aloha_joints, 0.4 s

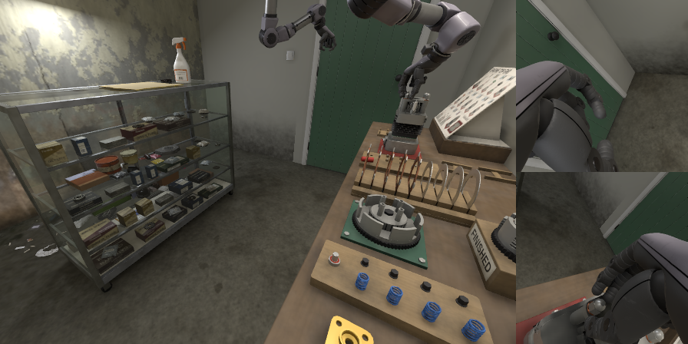R joints -6 33 94 70 -79 -81, 353 -363 1031, 0 0 -100, 21 98 0, 24, tips 14 27 124, 22 67 125, 5 67 125, -11 40 66, -27 38 59. L joints -5 14 126 10 -83 8, 431 315 1196, 0 0 -100, -100 0 0, 13, tips 15 -27 109, 23 -66 110, 5 -43 74, -11 -40 66, -27 -37 59. Torso joints 772. Base. Camera -475 -995 1143, 29 84 -46, 94 -33 1
[-0.094, 0.244, 2.201, 0.180, -1.450, 0.147, 0.14, 0.015, -0.027, 0.109, 0.023, -0.066, 0.110, 0.005, -0.043, 0.074, -0.011, -0.040, 0.066, -0.027, -0.037, 0.059, -0.110, 0.583, 1.634, 1.221, -1.377, -1.411, 0.25, 0.014, 0.027, 0.124, 0.022, 0.067, 0.125, 0.005, 0.067, 0.125, -0.011, 0.040, 0.066, -0.027, 0.038, 0.059, 0.772, 0.000, 0.000, 0.000]

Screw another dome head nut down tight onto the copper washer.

[-0.094, 0.245, 2.201, 0.181, -1.450, 0.148, 0.14, 0.015, -0.027, 0.108, 0.023, -0.066, 0.110, 0.005, -0.043, 0.074, -0.012, -0.040, 0.065, -0.027, -0.038, 0.059, -0.107, 0.582, 1.632, 1.222, -1.384, -1.413, 0.17, 0.015, 0.031, 0.124, 0.022, 0.062, 0.125, 0.005, 0.063, 0.125, -0.011, 0.040, 0.066, -0.027, 0.038, 0.059, 0.772, 0.000, 0.000, 0.000]
